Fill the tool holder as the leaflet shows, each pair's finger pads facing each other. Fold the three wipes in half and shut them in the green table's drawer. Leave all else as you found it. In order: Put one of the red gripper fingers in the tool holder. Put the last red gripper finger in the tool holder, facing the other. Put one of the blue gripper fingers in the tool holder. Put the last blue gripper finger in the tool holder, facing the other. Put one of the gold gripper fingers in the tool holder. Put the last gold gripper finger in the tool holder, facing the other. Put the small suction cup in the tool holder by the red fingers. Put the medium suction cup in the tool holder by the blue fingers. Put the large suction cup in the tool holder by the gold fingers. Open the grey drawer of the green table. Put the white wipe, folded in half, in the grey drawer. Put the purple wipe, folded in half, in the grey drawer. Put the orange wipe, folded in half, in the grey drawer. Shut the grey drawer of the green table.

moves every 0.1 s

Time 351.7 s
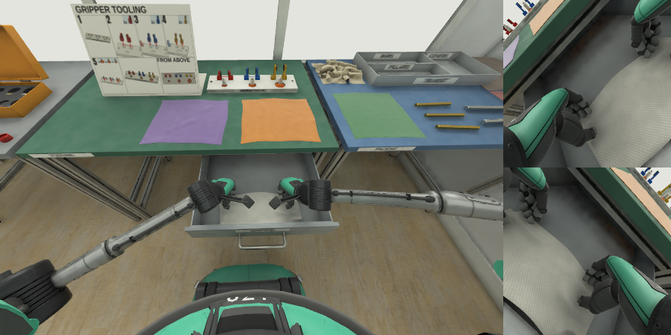C555 R531641310501599488476511596027t515526625i520568625m504568625r488568622l472570609e612558266 L482641309501599488483489402026t515473624i521433625m504432625r488432622l473430609e406591243 E497546

Lm500499501
Ri501500500
Ri501500500
Li500500501
Rm500501500
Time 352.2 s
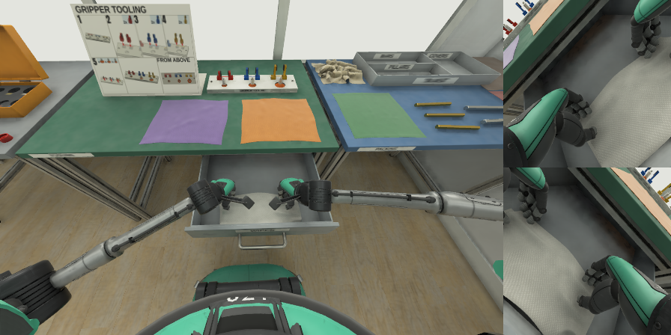C555 R530641310501599488476512596026t515526625i521567625m504567625r488568622l472570609e612558266 L481641309501599488483488402026t515473624i521433626m504432625r488432622l473430609e405591242 E497546

hold
hold
R500502499 L500502498m501500500
R500502498m500501501 Li500499500
R500502497i500502501 L499502496
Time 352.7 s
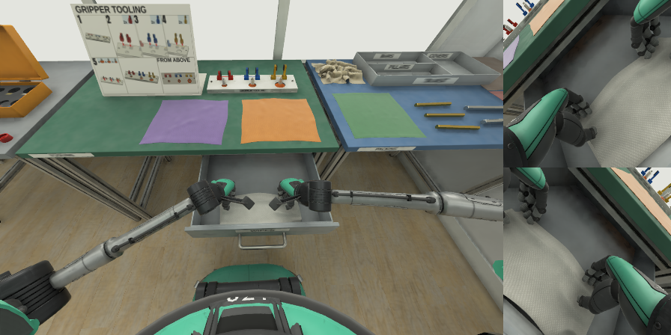C555 R530641309501599488476511596026t515526625i521567625m504567625r488568622l472570609e612558266 L482641308501599488483489402026t515473624i521433626m505432626r488432622l473430609e405591242 E497546

R500502496 L499502495i500499499
R500502496 L499502495
R500502496i500501500 L499502496m499500500
L499502497
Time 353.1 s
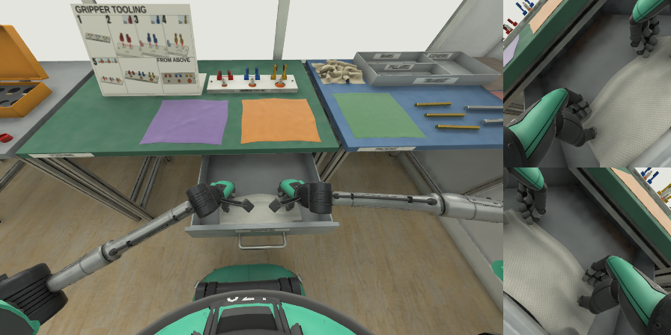C555 R530641308501599488476511596027t515526625i521568626m504568626r488568622l472570609e612558266 L481641307501599488483488402026t515473624i521432625m505433625r488432622l473430609e405590241 E497546

R500502497 L499501497
hold
Li501500501
R500502499m500499500
Ri500500499
hold
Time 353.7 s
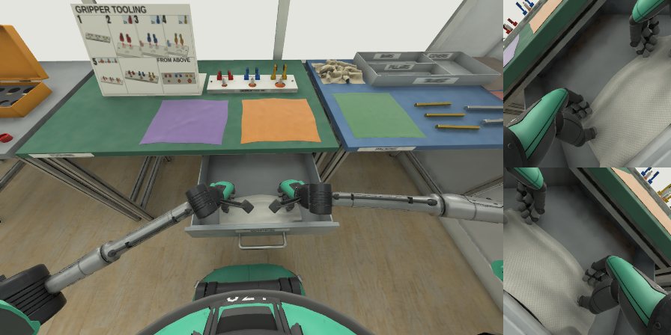C555 R530641308501599488476511596027t515526625i521568625m504567625r488568622l472570609e612558266 L481641306501599488483488402026t515473624i522433626m504433625r488432622l473430609e404590241 E497546

R500498499 L500498500
R500494499m500501500 L500494500
R500488500i500499501 L500488500i499500500
R500483501e504490501 L500483500e496496506
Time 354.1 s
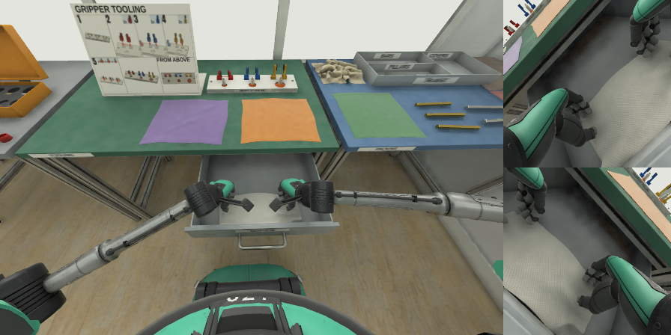C555 R530638307501599488476512596027t515526625i521568625m504567625r488568622l472570609e613557265 L481639306500599488483488402026t515473624i522432626m504432625r488432622l473430609e404590241 E497546

R502482501501501500500 L499481501501499500500
R504483501502502500500 L497482501502498500500
R505482501502502500500 L497482501502498500500
R505482502502502500500 L497483501502498501500
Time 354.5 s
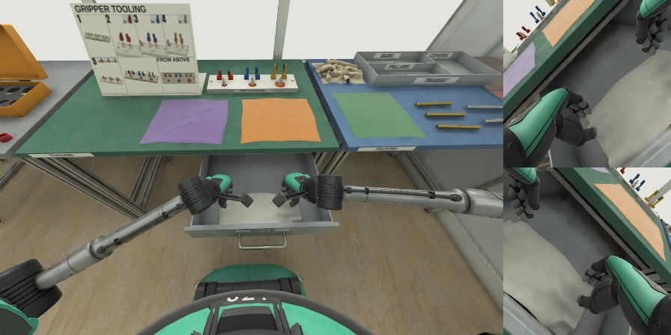C555 R532629308500600491479509597026t515526625i521567626m504568625r488568622l472570609e615554264 L480630306501600491485491402026t515473624i521433626m504432625r488432622l473430609e403588243 E497546

R505483502502503500500 L497482502502497501500
R505483502502503500500 L497482502502497500500
R505483501502502500500 L497483501502498500500
R505483501502502500500 L497483501502498501500
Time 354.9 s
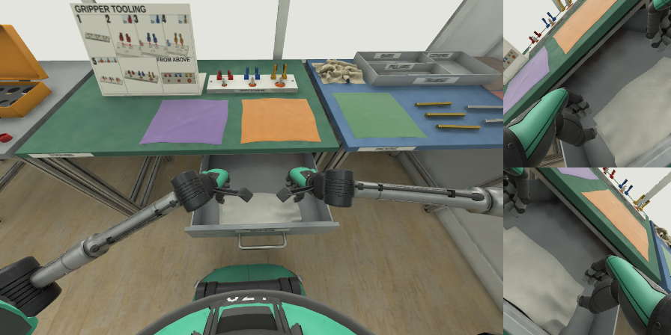C555 R534622309500600494482506598026t515526625i521567626m504568625r488568622l472570609e618551262 L479622307500600494489494401026t515473624i521433626m504432625r488432622l473430609e402588243 E497546

R505483502502503500500 L497482501502497501500
R506484502502503500500 L497483501
R504486501501502500500 L498486501501498500500
R503490501 L498490501
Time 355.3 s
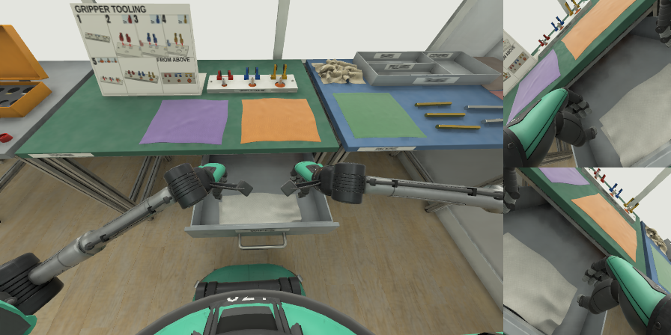C555 R536616310500600496486504599026t515526625i521567626m504568625r488568622l472570609e620548259 L478616308500600496492496400026t515473624i521433626m504432625r488432622l473430609e402587245 E497546

R501495500 L499495500501499500500
L500498500
hold
hold
R497493503501501500500t500499500i500502500m500502500r500502500l500502500 L496493503t500502500i500498500m500498500r500498500l500498500
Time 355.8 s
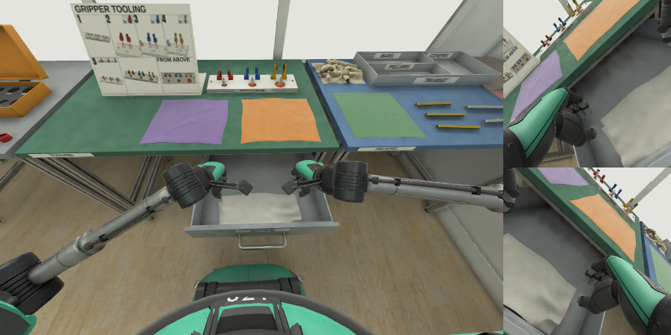C555 R536615309500600496486504599026t515526625i521567626m504568625r488568622l472570609e620547259 L478615308500600497493497400026t515473624i521433626m504432625r488432622l473430609e402587245 E497546

R493484507501502500500t500493500i500508500m500507500r500508500l500508500 L492485508501500500500t500508500i500492500m500492500r500492500l500492500
R488475512502503500500t500488500i500513500m500513500r500512500l500513500e491496517 L488476512t500513500i500487500m500488500r500487500l500490500
R484470515502503499500r500511500l500510500 L484470515502500500500m500490500l500491500e493488511
R483467517502503499500m500506500 L483467517502499500500l500494500e492486513
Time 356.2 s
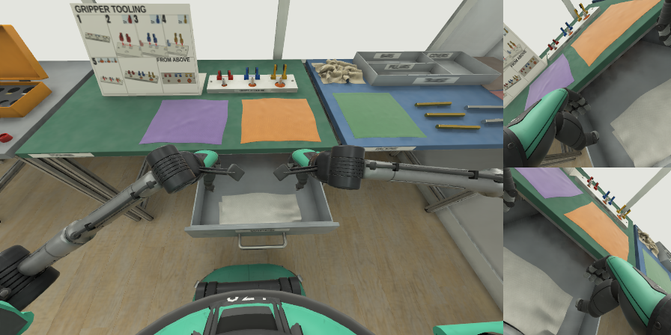C555 R532605314500600499489501599047t515516625i521578626m504579625r488579622l472581610e617546266 L473606313500600499493499400048t515484625i521421626m504422626r488421622l473421609e400584248 E497546

R482469517501503500500 L482468518
R478479522 L478479522501499500500
R474491527501501500500 L474490527
R472496529 L472496530
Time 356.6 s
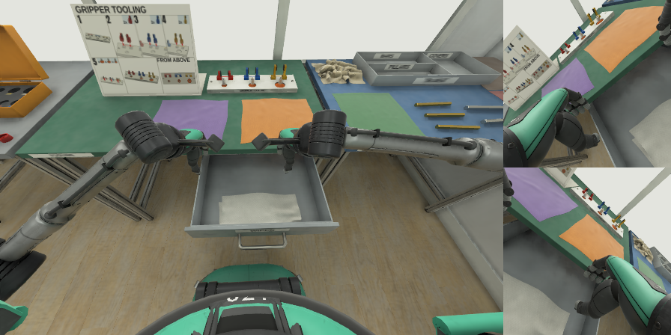C555 R524597322500600500492500600051t515514625i521580626m504580625r488581622l472582610e608546277 L465597321500600500494500400052t515486624i521419626m504420625r488419622l472418609e396579252 E497546

R472497529500501500500 L472496531
R472496529e470500525 L471496530
R472496529e470499523 L472496529501499500500
R472496529e470500520 L472496529
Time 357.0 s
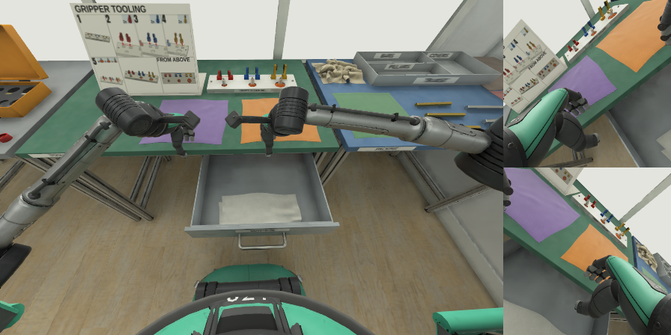C555 R510595336500600499493501600051t515514625i521580626m504580625r488581622l472582610e595547288 L451595335500600500495500400052t515486624i521419626m504420625r488419622l472418609e394575253 E497546

R472496530501501500500e469500518 L471496530
R472496530e468499516 L472496530501499500500
R472497529e468499514 L472496529
R472496529e467498512 L472496529
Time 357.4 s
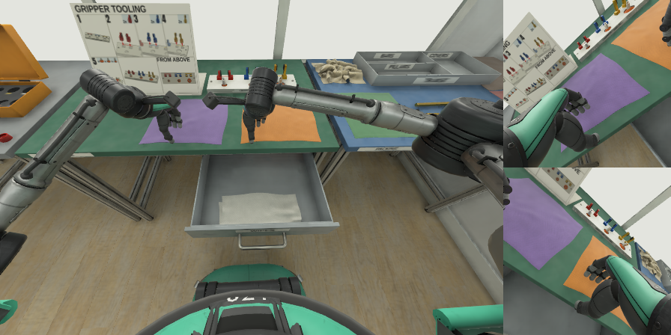C555 R500594347501600499494501600051t515514625i521580626m504580625r488581622l472582610e581547295 L441593347500600500496500400052t515486624i521419626m504420625r488419622l472418609e393572256 E497546

R473496529501501501500e466498511 L472497529500499500500
R473496529e465497509 L472496529
R472497529 L473497529501499501500
R473498530 L473498530
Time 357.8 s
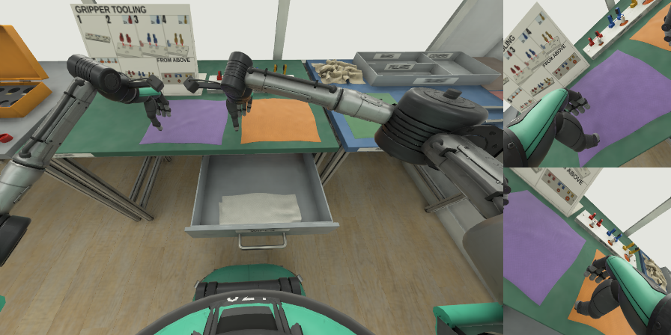C555 R486592361500600499495501600051t515514625i521580626m504580625r488581622l472582610e565546299 L427592361500600500497500400052t515487624i521419626m504420625r488419622l472418609e395569262 E497546

R474503530502501500500 L473503530
R475506530 L475507530
R476509529501500500500 L476509529
R481509524 L481508524
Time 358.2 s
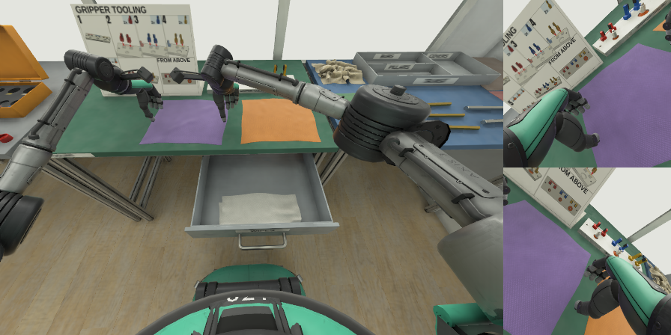C555 R476594373500600499496501600051t515514625i521580626m504580625r488581622l472582610e546545300 L417594373500600500497500400052t515487624i521419626m504420625r488419622l472418609e400566269 E497546

R487506518 L487506517
R494503510 L494503509
hold
L500499500
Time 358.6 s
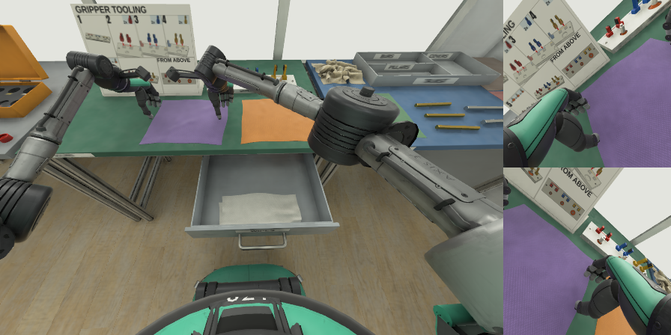C555 R471596379500600499495501600051t515514625i521580626m504580625r488581622l472582610e537545298 L412596379500600500497500400052t515487624i521419626m504420625r488419622l472418609e402565272 E497546

hold
hold
hold
R500501500 L500502500
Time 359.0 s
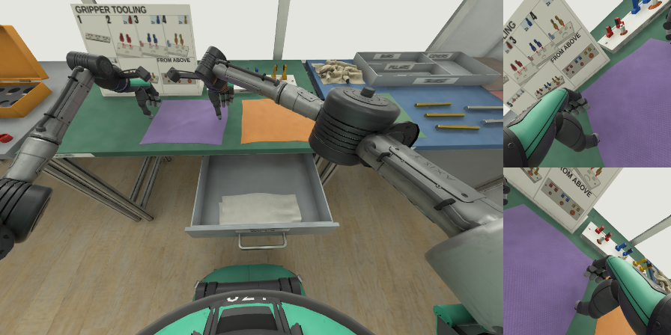C555 R471597379500600500495500600051t515514625i521580626m504580625r488581622l472582610e537545298 L412596379500600501497501400052t515487624i521419626m504420625r488419622l472418609e402565272 E497546

R500504499 L500504500
R499507499 L501507500
R499509499 L501509500
R499510499 L500510501
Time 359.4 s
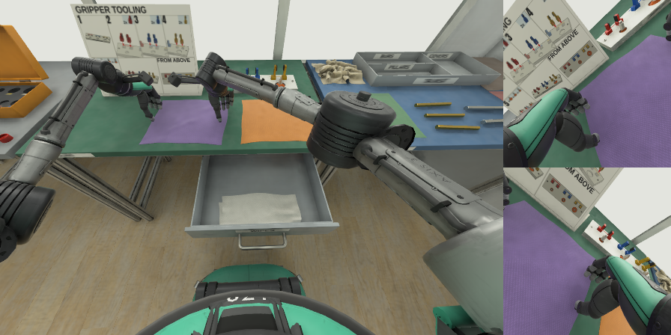C555 R471600379500600500496500600051t515514625i521580626m504580625r488581622l472582610e537546298 L412600379500600501497501400052t515487624i521419626m504420625r488419622l472418609e402566272 E497546

R499509499 L500510501
R499508499 L501508500
R500506499 L501506500
L500502500
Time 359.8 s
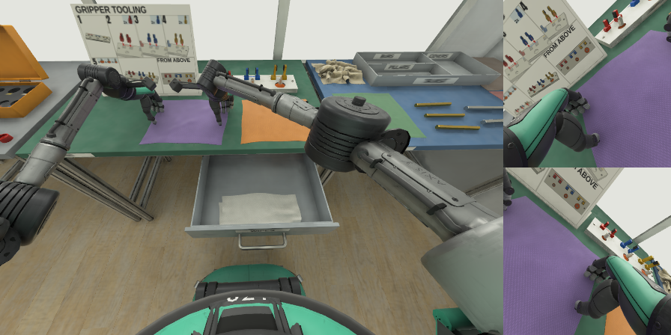C555 R471603379500600500496500600051t515514625i521580626m504580625r488581622l472582610e536548297 L412603380500600501497501400052t515487624i521419626m504420625r488419622l472418609e403567272 E497546

R500500500
hold
hold
R500501500 L500501500
R500502500 L500503500
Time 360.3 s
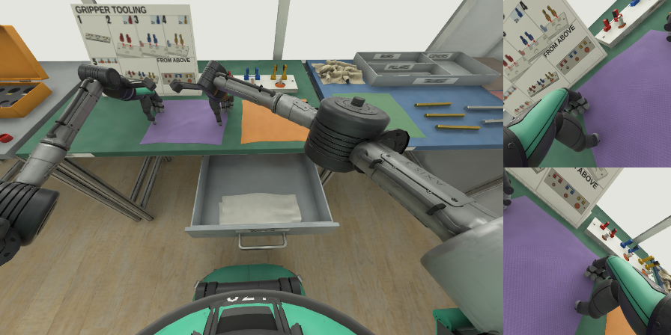C555 R471603379500600500496500600051t515514625i521580626m504580625r488581622l472582610e536548297 L412603380500600501497501400052t515487624i521419626m504420625r488419622l472418609e403567272 E497546

R500503500 L500504500
R500504500 L500504500
R500505499t500499499m500501500
hold
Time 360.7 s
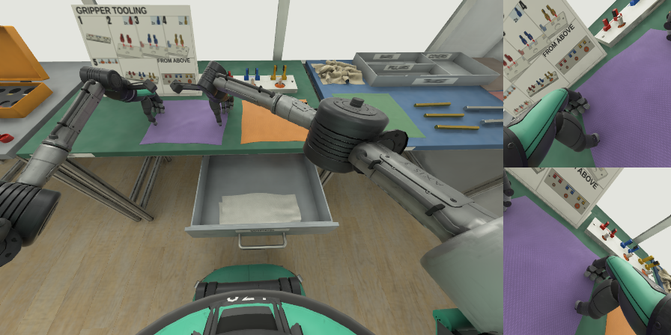C555 R470604379500600500496500600051t515514624i521580626m504580625r488581622l472582610e535548297 L412604380499600501497501400052t515487624i521419626m504420625r488419622l472418609e403568272 E497546

Ri500500499 L500503500
Li500500499m501499500
R500504500
Rt501499501
Ri500500501
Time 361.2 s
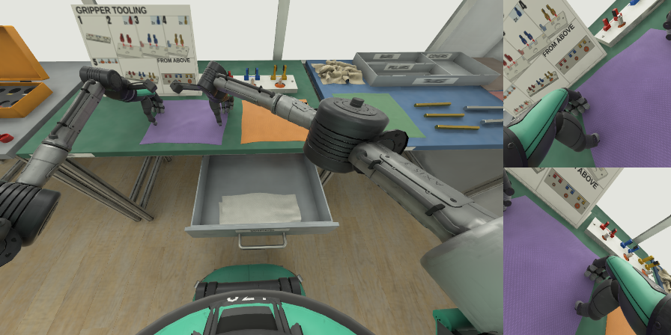C555 R470604379500600500496500600052t515514624i521580625m504580625r488581622l472582610e535548297 L412604380499600501497501400052t515486624i521420625m504420625r488419622l472418609e403567272 E497546

Rm500501501
L500504500i500500501
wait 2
Rt500505500i500495500m500495500r500495500l500497500 Lt500495500i500505500m500505500r500505500l500505500
hold
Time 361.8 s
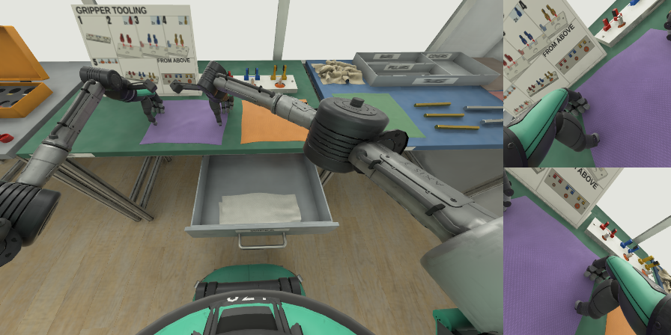C555 R470604379500600500495500600051t515514624i521580626m504580625r488580622l472582610e535548297 L412604380499600501497501400051t515486624i521420626m504420625r488420622l472419609e403568272 E497546

Ri500495500r500495500l500497500 Li500505500r500505500l500505500
Ri500494500m500495500r500494500l500497500 Li500506500m500505500r500505500l500505500
Rt500505500m500495500r500494500l500497500 Lt500495500m500505500r500505500l500505500
Ri500494500m500495500r500494500l500496500 Lt500499500i500506500m500505500r500505500l500505500
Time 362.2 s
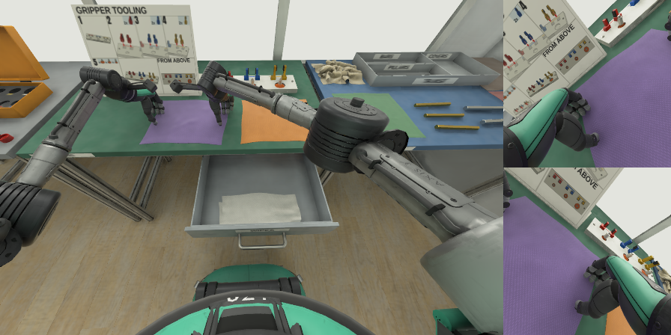C555 R470603379500600500496500600046t515515625i521578626m504575625r488572622l472577610e535548297 L412604380500600502497501400045t515486625i521423626m504427625r488428622l472426609e403568272 E497546

Rt500505500i500498499m500495500r500494500l500496500 L500504500i500507499m500505500r500505500l500505500
Rt500506500m500495500r500494500l500496500 Li500507499m500505500r500505500l500505500
Rm500495500r500494500l500496500 Li500507499m500505500r500505500l500505500
Rt500507500m500497500r500494500l501495500 Li500505500m500505500r500505500l500505500
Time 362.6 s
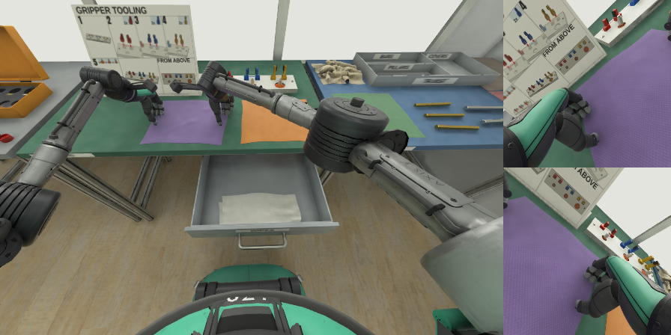C555 R470603379500600500495500600043t515516625i521576625m504573626r488564622l472572610e535548297 L412604380500600501497501400040t514486624i521431625m504432625r488434622l472432609e403568272 E497546

Rt501508499i500497500m500497499r500503500l501497500 Li500504500m500505500r500505500l500505500
Rt502519496i500491499m500494498r500504499 Li500504500m500505500r500505500l500505500
Rt503530492i500485497m500491497 Li500505500m500501500r500505500l500505500
Rt503531491i500486497m500491498r500500499l500499500 Lr500505500l500505500
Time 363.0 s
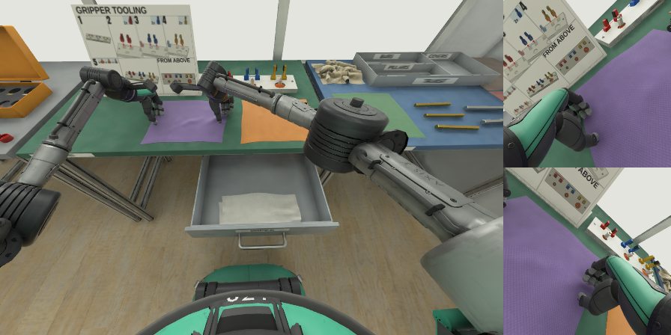C555 R470604379500600500495500600015t516536621i521565623m504567624r488567621l473570610e535548297 L412604380499600502497502400037t514486625i521436625m504433626r488440622l472439609e403568272 E497546

Rt502522493i500489497m500491498r500497500l500496500 Li500504500r500505500l500505500
Ri499493498m500492499r500495500l500495500 Li500505500r500505500l501505500
Rt500506499i499493499m501493500r500494501l500494500 Li500505500r500505500l501505500
Rt500507498i499491498m501494499r500495500l500495500 Li500507500r500505500l500505500
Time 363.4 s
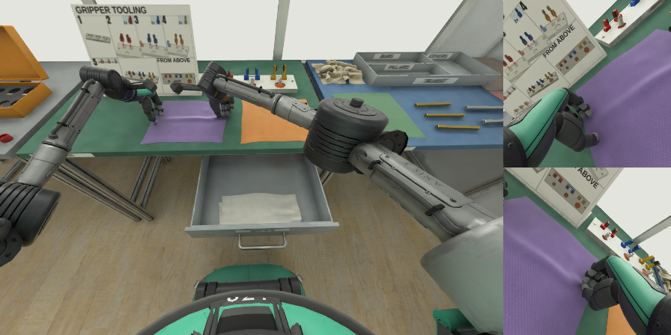C555 R470604379500600500495500600000t517546618i520561623m504560624r488562622l473564610e535548297 L412604380500600502497502400035t515486624i521437626m504434626r488446622l473445609e403567272 E497546

Rt501508498i500490498m500494499r500496500l500496500 Lt501489499i500505498m500503499r500497500l500496500
Rt501509496i500489497m500493498r500496500l500496500 Lt502478496i500511496m500506498r500497500l500495500
Rt501510496 L500505498499500500500t503468492i499517493m500509497r500497500l500496500
Ri500488496m500493498r500497500l500497500 Lt502473491i499516494m500509497r500501500l500501500
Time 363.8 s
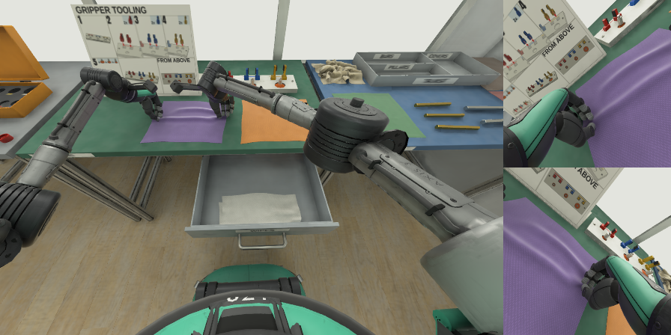C555 R470604379500600500496500600000t517546619i521560624m504558624r488557622l472559610e535548297 L412604380500600502497502400003t517462620i520449622m504440623r488444622l472441609e403568272 E497546

Rt501511495m500493498 L499502500t502482494i500510496m500507498r500502500l500503500
R500503499i499488496r500498500l500498500 L499501500t501489496i500509497m500506499r500504500l500504500
Rt501512495i499488496m501493498r500498500 Lt502489497i500510497r500504500l500504500
Rm501493498l500498500 Lt499510505i500494503m500496503r500502500
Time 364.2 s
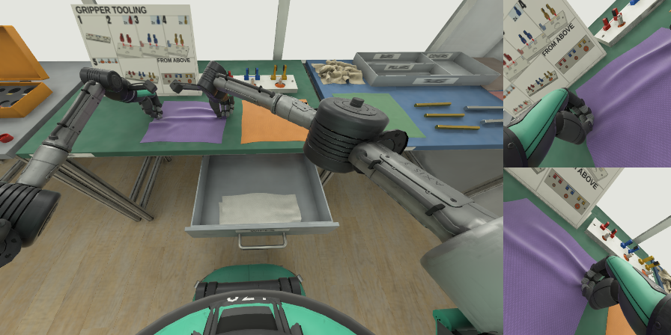C555 R470604379500600500496500600000t516546619i521559624m504556624r488555622l472557610e535548297 L412604380500600501497501400000t516458620i521450623m504447622r488448622l472446609e403568272 E497546

Rt502513495i499487496 Lt499505504i500499502m500499503r500505500l500506500
Rm500492497r500498500l500498500 Lt499502504i500500502r500505500
Rt502514494i499486495 Lm500502501
Rm500492497r500498500l500498500 Lt500497501i500503500m500504501
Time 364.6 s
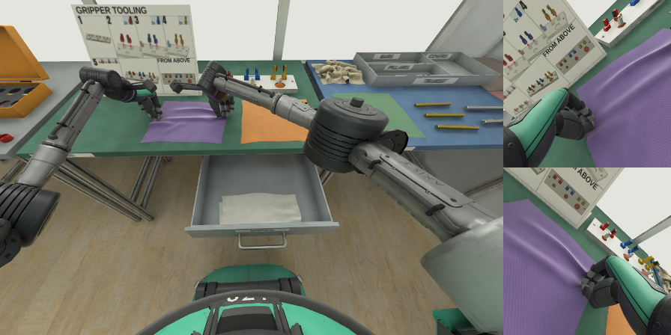C555 R470603379499600500495500600000t516546620i520559625m504556625r488553622l472555610e535548297 L412604380500600502497502400000t515462625i521450626m504446625r488453622l472451609e403568272 E497546

Rt502515493i500485495 Lt500495500m500504500
R500501501500500500500m500492497r500499500 L500501501t500494500m500505500
Rr500499500 Lt500492499m500501499
Rt502516492m501491496r500498500l500499500 Lt500492499
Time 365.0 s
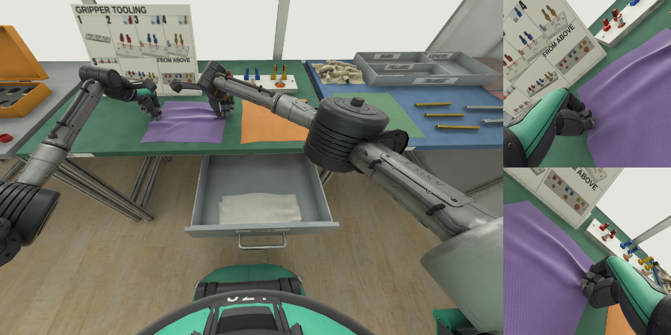C555 R470603379499600501495499600000t515545621i522556625m503555625r488552622l472554610e535548297 L412604380500600501497501400000t515461626i521451625m504450625r488453622l472451609e403567272 E497546

Rt503517492i498487495 Lt501486495i499507497m500503498
Rl500498500 Lt503476490i498512495m500506498
Lt504469484i498517492m500508496
Ri499486494 Lt504471485
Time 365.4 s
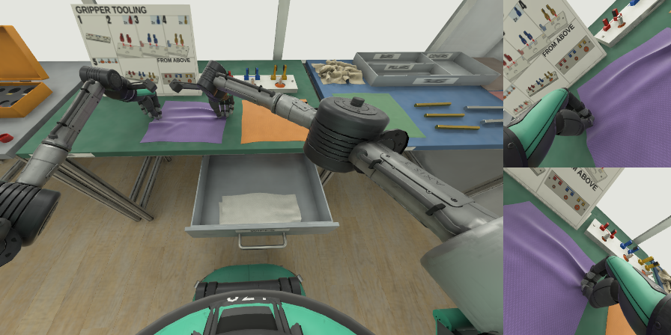C555 R470603379499600501495499600000t515546621i521556625m505554625r488550622l472552610e535548297 L412604380500600501497501400000t513456624i520450626m504451625r488453622l472451609e403567272 E497546

R501502500t503517492m500491496 Lt505473486i499518492m501507497
hold
hold
Rt503518492r500499500
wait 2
R501502500 L500500500
R501501500i500486494 L500499500
R501500500 L500497500
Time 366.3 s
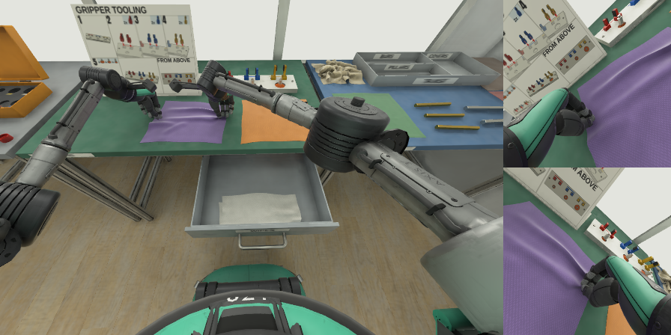C555 R470603379499600501495499600000t515546621i521556625m504554626r488549622l472552610e536548297 L412604380500600501497501400000t513454624i522450626m504451625r488453622l472451609e403567272 E497546

R501498500t503518491 L500496500
R501497500499500499500e499494501 L499495500
R501497500i498490496l500499500e499492501 L499495500
R501497499m501491496 L499495500
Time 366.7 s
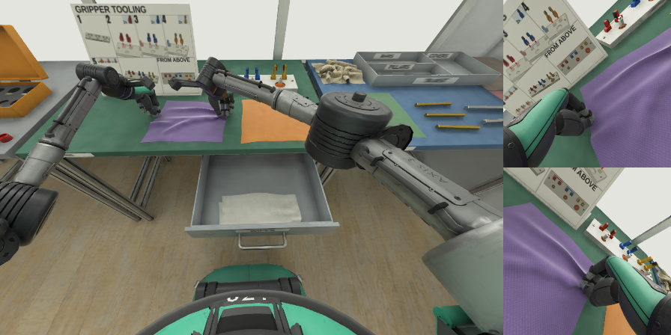C555 R470602379500600500495500600000t515548621i522552623m504554626r488549622l472552610e536546297 L412602379500600501497501400000t513454624i522450626m504451625r488453622l472451609e403567272 E497546

R501497499 L500496500t502496499i499503499m500501500r500496500l501496500
Ri499488495r500499500 Lt501499499i500501499m500499500
R500499500m500491496 L500499500t501501500i500500499
Lt500500499i501500500
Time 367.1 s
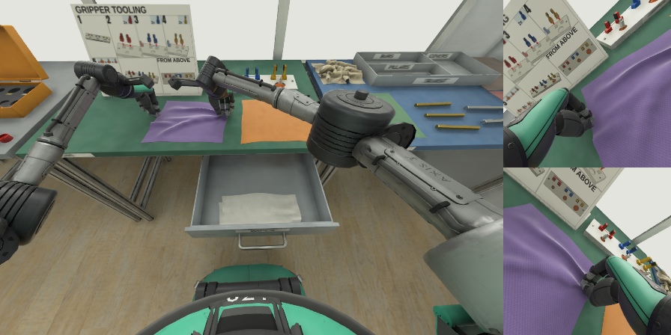C555 R471601379500600500495500600000t515548621i521554625m505553626r488549622l472551610e536545298 L412601380500600501497501400000t514458624i522450625m504450625r488450622l473448609e403567272 E497546

Li500499500
Ri499487495
Rm501491495 Lt501496499i500499500
Rt503517492 Lm500501500
Rl500499500 L501500499
Rr500499500
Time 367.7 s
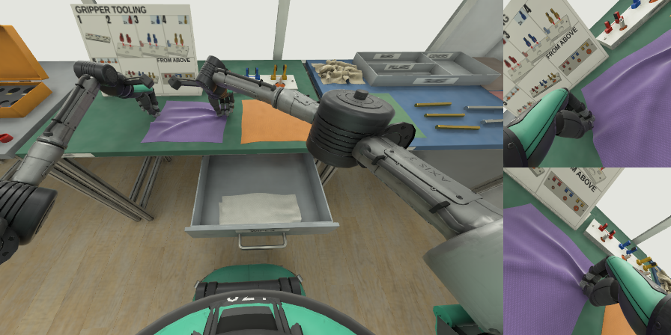C555 R470601379500600500495500600000t515548621i523553625m504553626r488548622l472550610e536545297 L412601380500600501497501400000t513459624i522451625m504450625r488449622l473448609e403567272 E497546

Rm500490495 Lt501497499
hold
Ri497487494
Rm502490495l501499500
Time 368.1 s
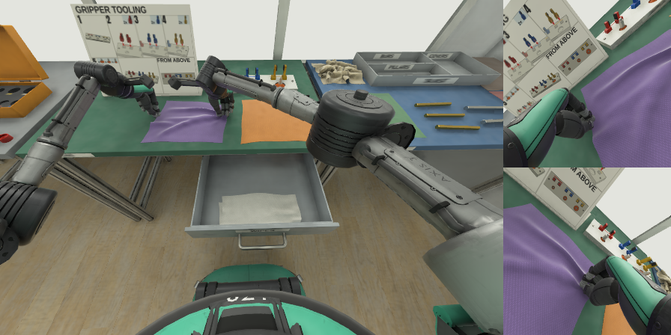C555 R470601379500600500495500600000t514549621i522553625m503553626r488547622l472550610e536545297 L412601379500600501497501400000t513460624i522451625m504450625r488449622l473448609e403567272 E497546

Rt504517491
hold
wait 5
Li501498501
hold
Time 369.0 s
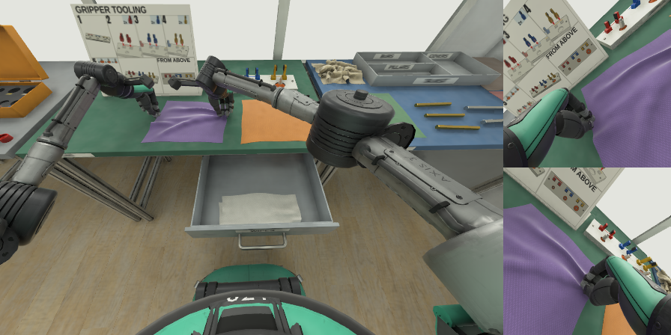C555 R470601379500600500495500600000t515549621i521554625m504553626r488547622l473549610e536545297 L412601379500600501497501400000t513459624i522451625m504450625r488449622l473448609e403567272 E497546

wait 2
Lt500497499
Li499500500
hold
Lt500497499i499501499
Lt500496499i500502499
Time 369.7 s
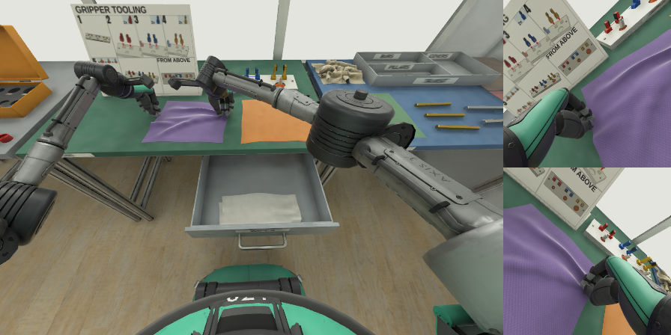C555 R470601379500600500495500600000t515549621i521554625m504553626r488547622l473549610e536545297 L412601379500600501497501400000t513458624i522449626m504450625r488449622l473448609e403567272 E497546

Lt500495499i500502499
R500499500500501500500t503514493i499488495m501491496r500501500l499502500 Lt500497499i500500499m500499500r500498500l499498500
Rt502501499i500497498m500500498r499509501l498507501 Lt500508501i500491502m500490501r499490501l499493501
R499499499500502500500t501484503i500509500m500511499r500514501l498515501 L500498500500501499500t500521501i501478502m500482501r499479501l499482501
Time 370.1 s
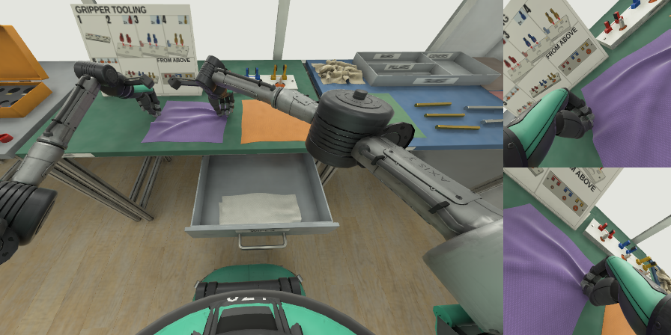C555 R470601379500600500496500600000t515548621i520555625m504553626r487549622l472551610e536545297 L412601379500600501497501400000t513458624i522447626m504447626r487446622l472445610e403567272 E497546

R499499499500502500500t500477503i501514500m500514499r500517500l500520500 L501497500500502499500t500525500i500480500m500479500r500476500l500477500
R498499499500502500500t501478503m500515500 L501496499500502500500i499483499r501484499l501483499
R498499499500503500500m500508500r500509499 L502496499t501509499m500490499l501490499
R498499499500503500500l501503499 L501496500500502500500t501503500
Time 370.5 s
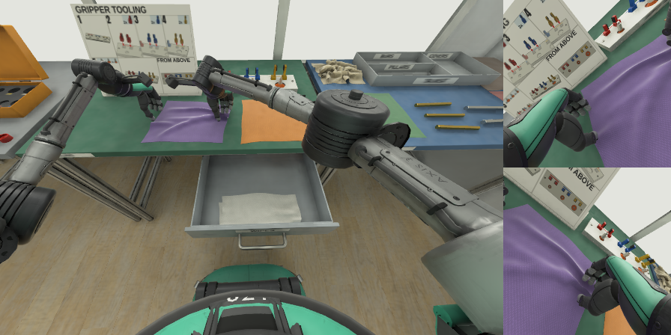C555 R470601378500600499501501600028t515525624i521568625m504569625r487567621l472571610e534545297 L412600379500600501495501400043t514482624i521424626m504425625r488424622l472422610e402566272 E497546

R499499500500503500500t500499500 L501497500i500499499r500499500
R499498500500503500500 L501497499500502500500t501500500i500500499
R498498499500503500500 L501496499500502500500
L501496500500502500500
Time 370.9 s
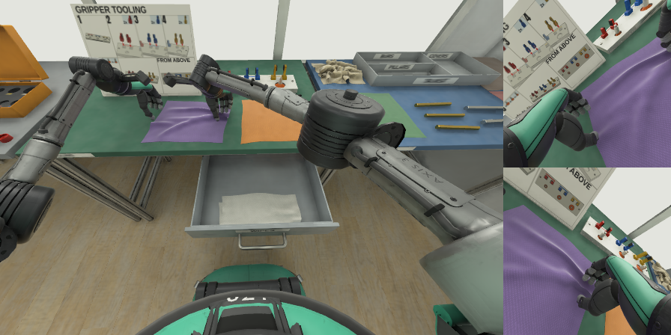C555 R469600378500600499505501600029t515525624i521569625m504569625r487569621l472571609e532545296 L413598379500600501491501400044t515483624i521424625m504424625r488423622l472421610e402566272 E497546

R499499500500502500500 L501497500
hold
hold
hold
R501501499
